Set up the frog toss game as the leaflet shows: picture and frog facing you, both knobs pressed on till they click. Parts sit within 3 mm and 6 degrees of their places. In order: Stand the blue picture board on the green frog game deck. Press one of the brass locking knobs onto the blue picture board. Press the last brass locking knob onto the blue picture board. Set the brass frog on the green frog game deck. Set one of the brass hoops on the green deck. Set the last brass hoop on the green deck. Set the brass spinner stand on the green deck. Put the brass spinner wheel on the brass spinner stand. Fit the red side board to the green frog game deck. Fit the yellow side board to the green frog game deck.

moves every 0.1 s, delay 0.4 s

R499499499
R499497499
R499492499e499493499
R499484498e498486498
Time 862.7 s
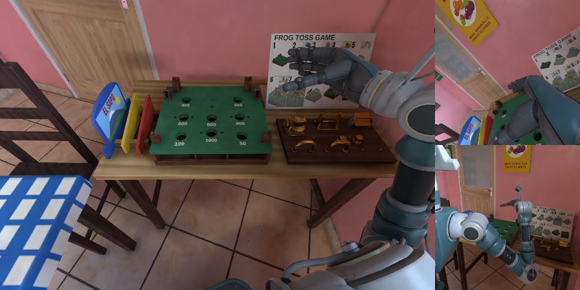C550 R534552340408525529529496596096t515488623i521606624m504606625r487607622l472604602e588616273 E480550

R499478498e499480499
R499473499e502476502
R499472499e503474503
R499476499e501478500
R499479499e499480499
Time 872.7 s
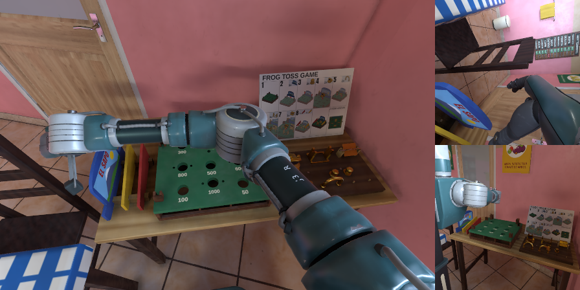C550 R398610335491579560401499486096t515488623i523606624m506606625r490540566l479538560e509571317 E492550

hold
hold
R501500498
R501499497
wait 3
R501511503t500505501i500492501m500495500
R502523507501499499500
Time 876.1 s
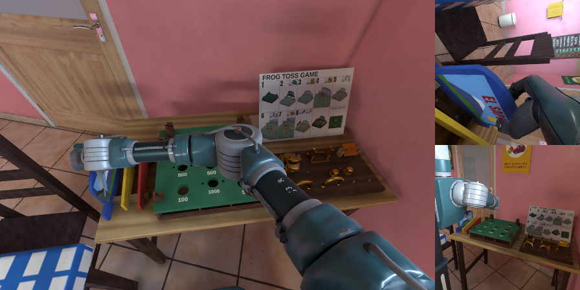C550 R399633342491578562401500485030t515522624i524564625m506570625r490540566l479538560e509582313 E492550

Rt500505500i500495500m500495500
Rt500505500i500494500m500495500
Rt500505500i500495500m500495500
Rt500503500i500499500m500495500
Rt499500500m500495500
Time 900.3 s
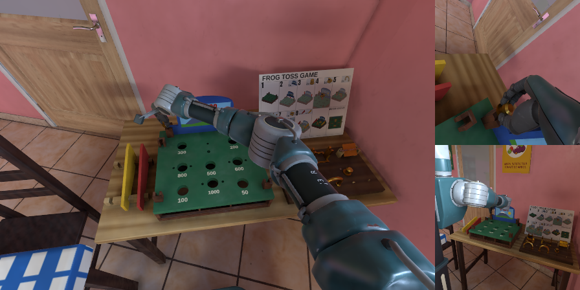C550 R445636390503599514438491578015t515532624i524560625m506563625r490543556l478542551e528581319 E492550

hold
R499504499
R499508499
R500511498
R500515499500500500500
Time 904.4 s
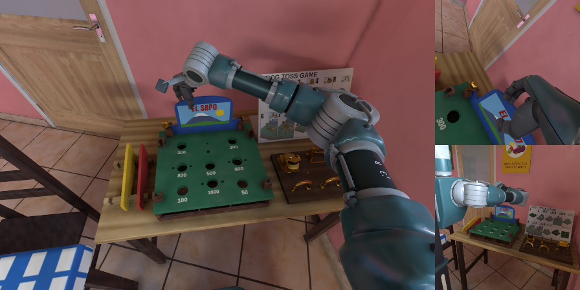C550 R473604382503599512441492581035t515522624i524571625m506572625r490540566l478539560e558567320 E492550

R552500484498502500500e543497472
R551500484498502500500
R551500484498502500500
R551500484497502500500
R551499484497502501500
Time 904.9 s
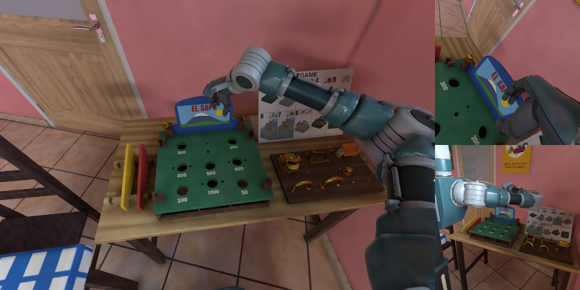C550 R502604374502600509445494583035t515522624i524571625m506572625r490540566l478539560e583568309 E492550

R551499484498502501500
R551499485498502500500
R551500485498502500500
R551500485498502500500
R552501484498502500500
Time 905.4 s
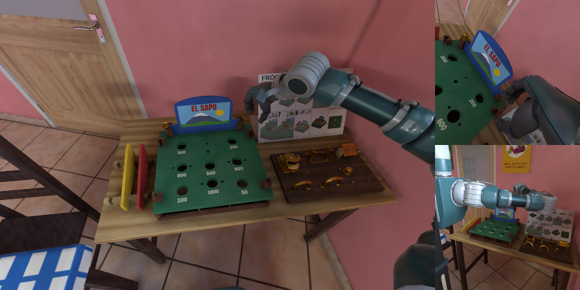C550 R530604366501600505448496585035t515522624i524571625m506572625r490540566l478539560e603565291 E492550

R551504486
R551509488499501500500
R550514490498502500500
R549519492
R547524495
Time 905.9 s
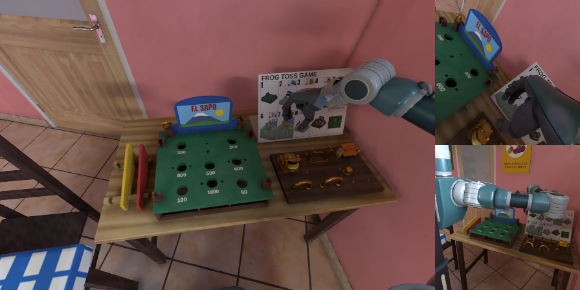C550 R559605358501600502451499587035t515522624i524571625m506572625r490540566l478539560e616560270 E492550

R545528498
R543531499
R541533500
R540534500
R540534500
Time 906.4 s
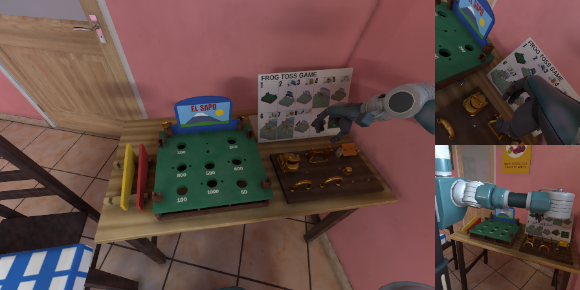C550 R586615355500600500453500588035t515522624i524571625m506572625r490540566l478539560e620556256 E492550

R540534500
R540534501
R539534501
R536533500e493518523
R524530499
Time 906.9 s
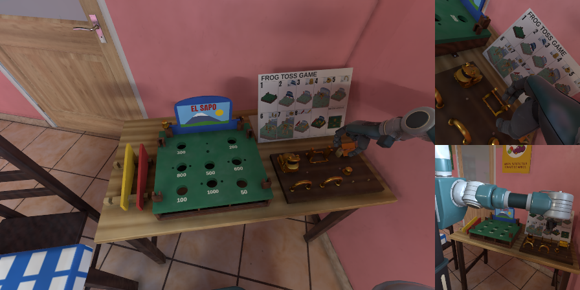C550 R609634355500600500453500588035t515522624i524571625m506572625r490540566l478539560e620558257 E492550

R511523500
R502514498
R499504499
hold
hold
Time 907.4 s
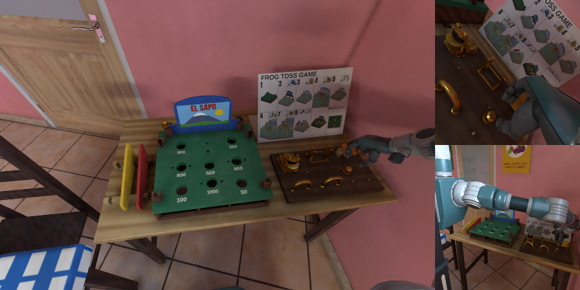C550 R626652356500600500453500588035t515522624i524571625m506572625r490540566l478539560e616565265 E492550

hold
hold
hold
R498498499
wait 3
R498506496
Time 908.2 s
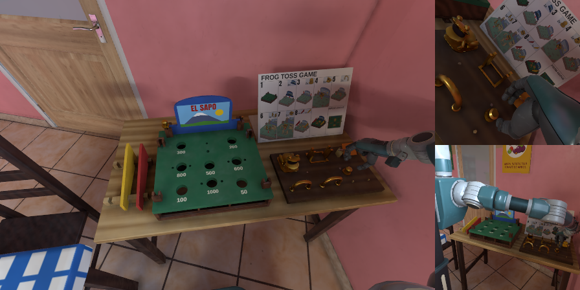C550 R627654356501600500453500588035t515522624i524571625m506572625r490540566l478539560e616567267 E492550

R498513494500501501500
R498517494
R499518496
R498516498
R498513498
R499507498
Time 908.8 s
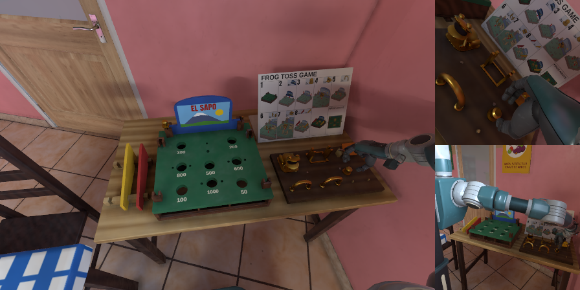C550 R626657355500600500453500588035t515522624i524571625m506572625r490540566l478539560e615568267 E492550

hold
hold
Rt500503500i500498500m500497500
Rt500505500i500496500m500495500
Ri500496500m500495500
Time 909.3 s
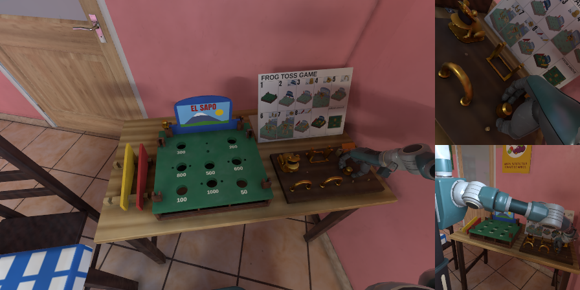C550 R626665354499600500454500589035t515522624i524571625m506572625r490540566l478539560e614573269 E492550

Rt500504500i500496500m500495500
Rt500504500i500496500m500495500
Rt500504500i500496500m500495500
Rt499504500i500496500m500495500
Rt499499500i500496500m500499500
Ri500495500
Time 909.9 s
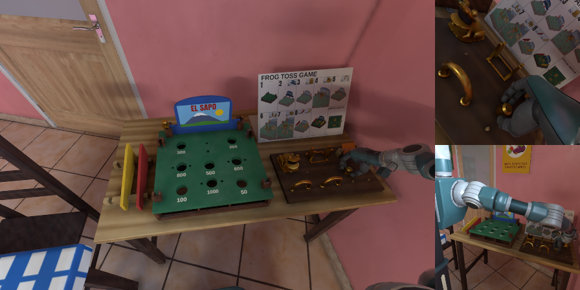C550 R626665354500600500454500589024t516527624i524566625m506565625r490540566l478539560e614573269 E492550

Rt500504499i499500500m500497499
Rt501510498i499499499m500495498r500500499l501500498
Rt501511497r500500497
Rt501509498i500497499l501500497
Rm500495498r500500497
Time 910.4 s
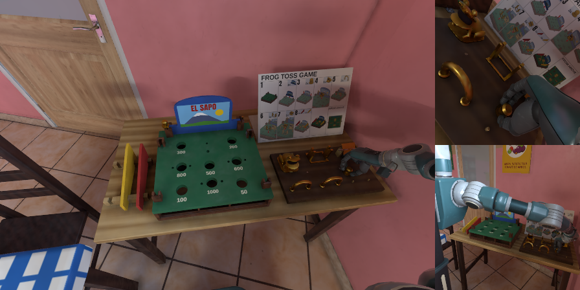C550 R626665354500600500454500589019t515528625i524561626m506562626r490540566l478539560e614573269 E492550

Ri499496499r500500497l501500497
Rt500508498r500500497
Rr500500497l500500498
R499497499r500501497l500500498
R498488499l500501498
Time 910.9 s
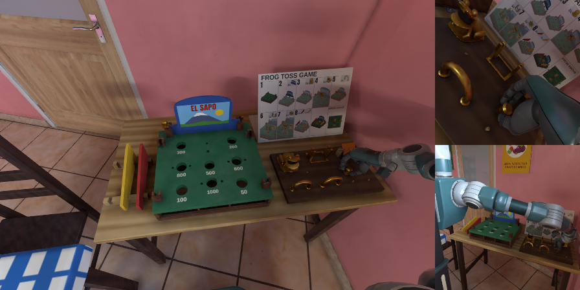C550 R626665354500600500454500589016t516531624i524562625m506562625r490540562l479539557e614573269 E492550

R497479500
R490475503r500501498l500501499
R480476508
R468477514t500510498i500496499m500494498l500501499
R459478518t500511497r499501499
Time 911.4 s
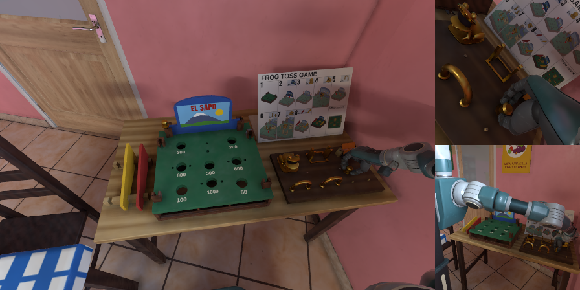C550 R626662354500600500454500589016t516531624i523562625m506562625r490541558l479540553e614572268 E492550

R455478519i499495499m500493498l500501499
R455479520r500501499l500501499
R454480520m499493497r500501499
R453482520
R453483520
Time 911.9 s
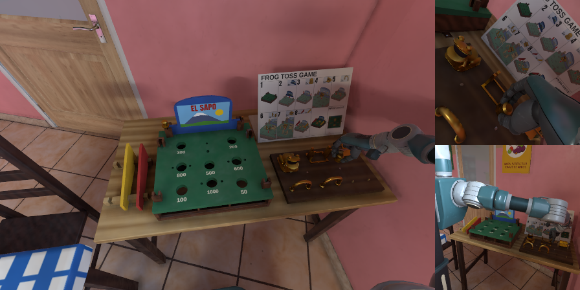C550 R611650361500600500454500589016t516531624i524562625m507562626r490542556l478541552e616566267 E492550

R453484520e489501523
R453485520e487500526
R453486520e486501525
R453487520e484503526
R452487521e481503528
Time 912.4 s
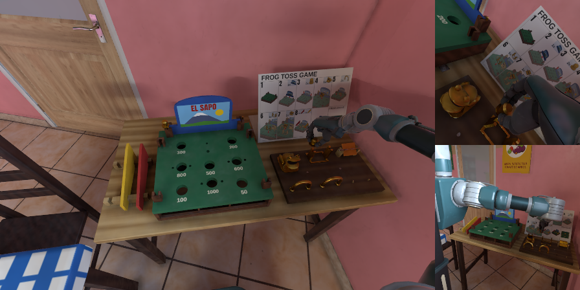C550 R587641373500600500454500589015t516531624i523561625m506561625r490543556l478542551e613566274 E492550

R452487521e479501528
R453487520e477501529
R453487520500500500500e474499530
R453487521
R453487521
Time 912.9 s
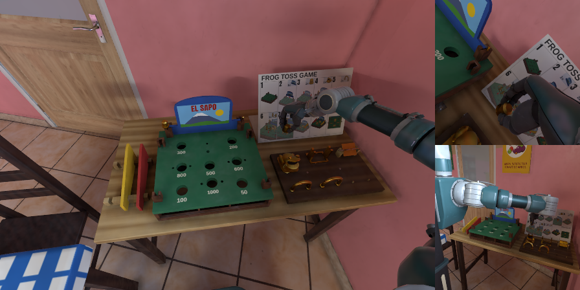C550 R561634384500600500454500589015t516531624i523561625m506561625r490543556l478542551e605567287 E492550

R454488520
R456490518
R461496515t499511497
R476506509
R491514503
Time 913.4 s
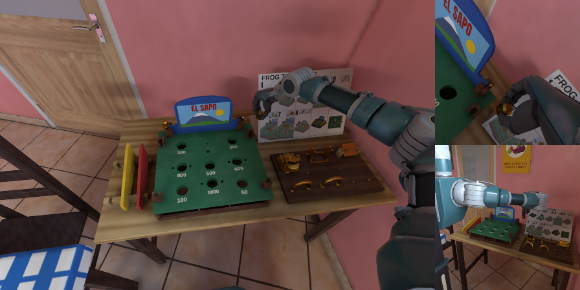C550 R536628396500600499454500589015t516531624i523561625m506561625r490543556l478542551e591566303 E492550

R499512499
hold
hold
R498498499
R499499499
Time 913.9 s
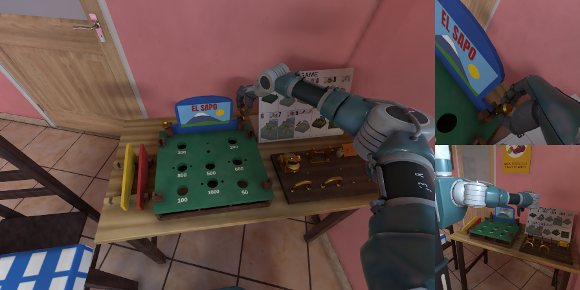C550 R523631402500600499454500589015t515531624i523561625m506561625r490543556l478542551e579568311 E492550

R499501498503500501500
R499502496506500502500
R499503495506500502500e508501495
R498503496
R498503498
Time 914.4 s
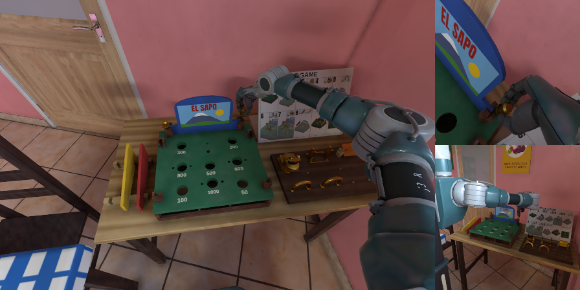C550 R523631402499600500454499589015t515531624i523561625m506561625r490543556l478542551e578569311 E492550

R499504499
R500504499501500500500
R499504499
R499504498
R499506498
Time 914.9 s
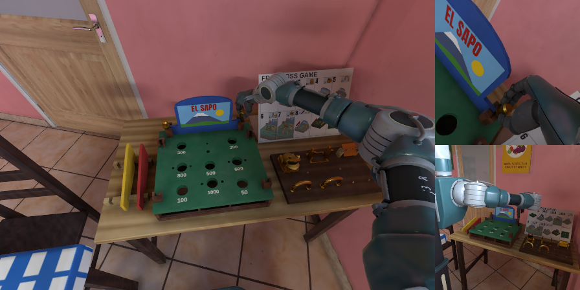C550 R523633401497600506454493588015t515531624i523561625m506561625r490543556l478542551e581569309 E492550

R499506499
hold
hold
hold
R499503499
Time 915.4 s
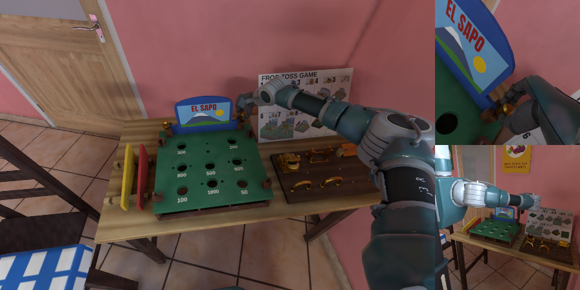C550 R523636402497600507454492588015t514531624i523560625m506560625r490543556l478542551e581571309 E492550

R499507499
R499510499
R499514499
R499514499i500498499m500496499
Rt502512497i500498499m500495499
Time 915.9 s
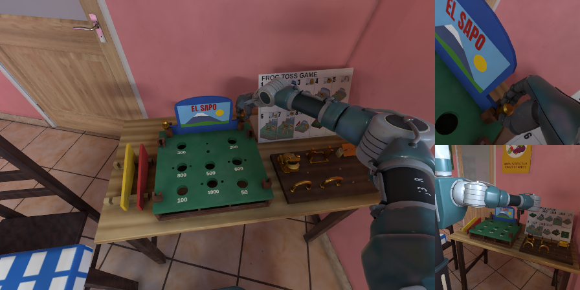C550 R523637402497600507454492588014t514531624i523560625m506560625r490543556l478542551e581571310 E492550

R499511499
R499507499
R499501499
R499496499
R499495498
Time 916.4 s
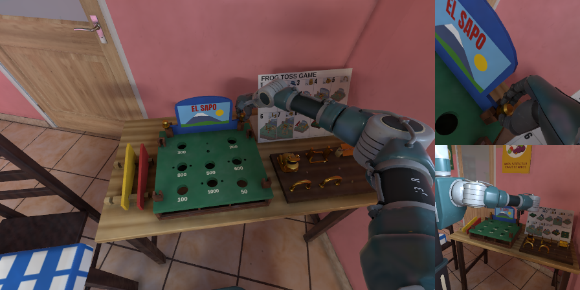C550 R523637403497600508454491588014t514531624i523559625m506560624r490543556l478542551e580572311 E492550

R498495498
hold
hold
R499498498500500500500
hold
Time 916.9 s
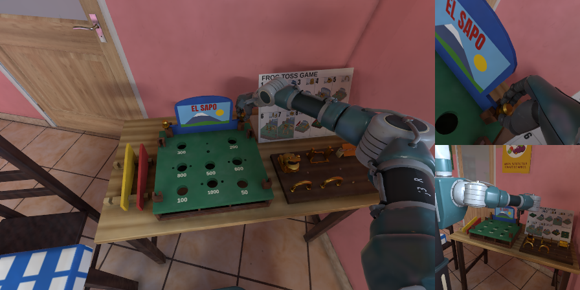C550 R523637401497600507454493588015t515531624i524560625m506560625r490543556l478542551e580571309 E492550

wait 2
Rt501507498i500498499m500496498
Rt500501500i500499500m500499500
Rt500499500i500501500m500501500
Rt500499500i500502500m500502500
R499499498t500498500i500502500m500502500
Rt500498500i500503500m500502500
Rt500493499i500507500m500509499r500498502l500499502
Rm500508499r500499503l500499503
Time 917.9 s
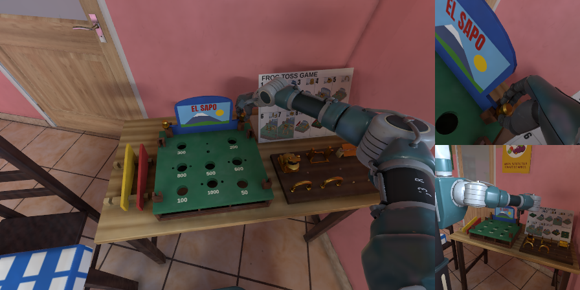C550 R523637401497600507454493588018t514529625i524562625m506562626r490543556l478542551e581571309 E492550

Rt501497500i500505500r500498507l501498506
Rm500501500l500499504
R499495498l500500503
R499483498r500500502l500500502
R502475496502498499500t500496500i500505500m500505500r500500502
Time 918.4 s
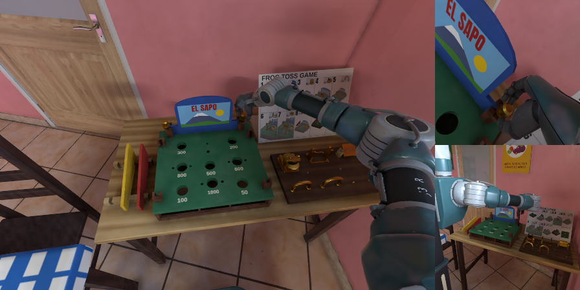C550 R523637401497600507454493588033t514522624i524569625m506571625r490541558l478541553e581571309 E492550

R508478489504495497500t500490500i500511500m500510500r500500502
R514485482506491495500t500485500i500514500m500514500r500500502l501500501
R519490478508488494500t500489500
R521494475508486493500i500505500
R522496474508486492500l500499501
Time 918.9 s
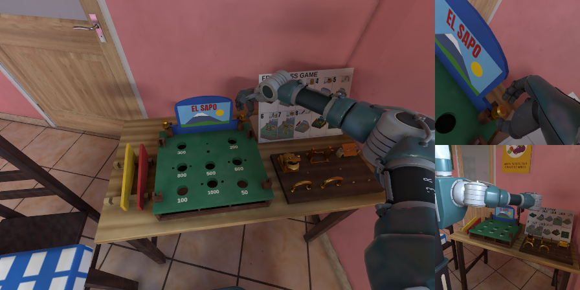C550 R524630400498600509452492587038t515520624i524574625m506574625r490540564l478540558e583569308 E492550

R522498474509486492500
R522498474509486492500
R522499474509486492500
R522500474509486493500
R522501474508485493500
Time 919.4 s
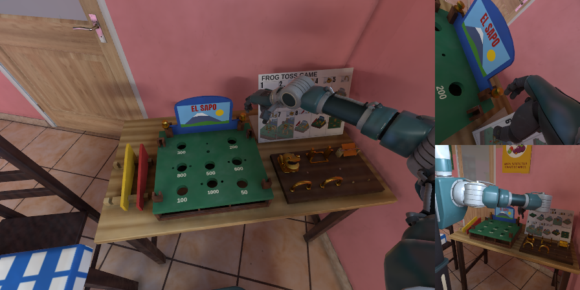C550 R535625389507597524431487572063t515508624i524586625m506586625r490540566l479539559e597566297 E492550

R522502474508485492500
R522504475509486492500
R521508476509486492500
R520510477509486492500
R519513477509486492500
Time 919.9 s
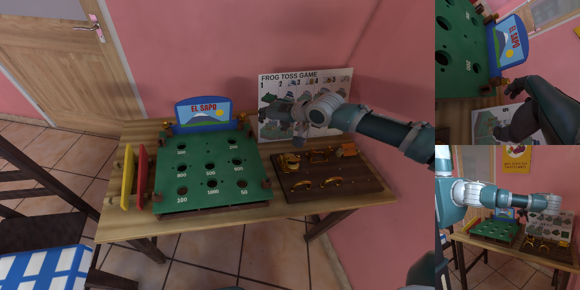C550 R548625377511590543413488548064t515507624i524586625m506586625r490540566l478539560e609564282 E492550

R519516478509485492500
R519519479509485492500
R518520480509486492500
R517522481509486492500
R514523486508488493500
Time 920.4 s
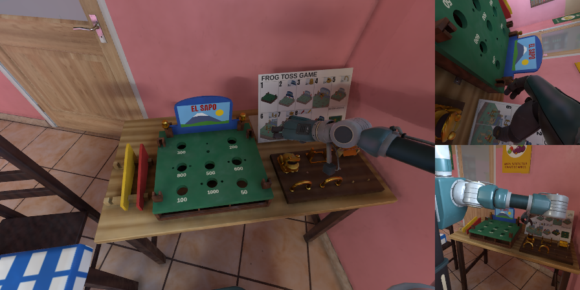C550 R560631365509579560403495522064t515507624i524586625m506586625r490540566l478539560e616562267 E492550

R508523495505493496500
R502519501502497499500
R499510501
R499502499
R499498499500500499500
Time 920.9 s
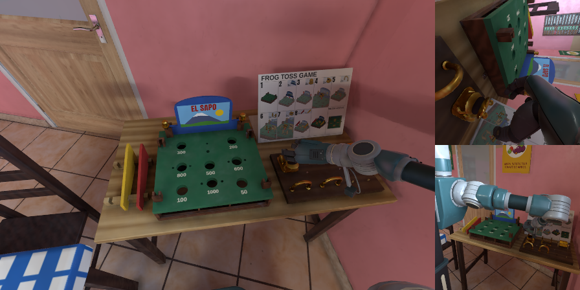C550 R569642357503568573400506498064t515507624i524586625m506586625r490540566l478539560e619562260 E492550

hold
hold
hold
hold
R500508501501499501500
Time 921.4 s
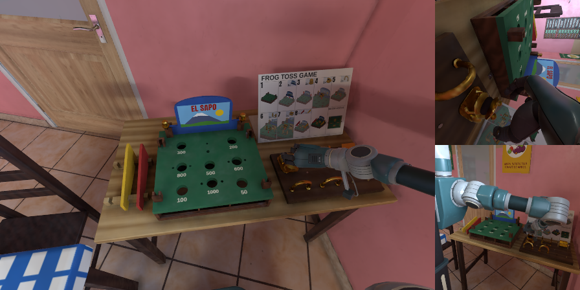C550 R570646357502568574400507497064t515507624i524586625m506586625r490540566l478539560e618565261 E492550

R500517503e497516503
R499520504e496520503
R499520504501500500500e495521503
R499517504e495519503
R499515503e495517502
R500508502
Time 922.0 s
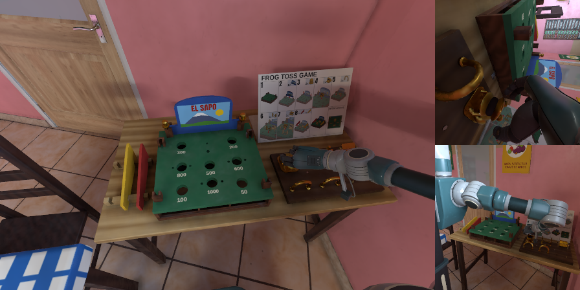C550 R570651358501567574400506496064t515507624i524586625m506586625r490540566l478539560e617567262 E492550

hold
hold
Rt500503500i500497500m500497500
Rt500506500i500494500m500495500
Rm500495500
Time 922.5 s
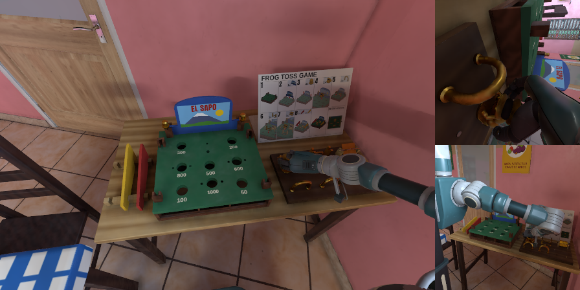C550 R570659360501567574400506496064t515507624i524586625m506586625r490540566l478539560e615576264 E492550

Rt500505500i500495500m500495500
Rt500504500i500495500m500495500
Rt500504500i500495500m500495500
Rt500504500i499500500m500495500
Rt500504500i500501500m500495500
Rt500504500m500495500
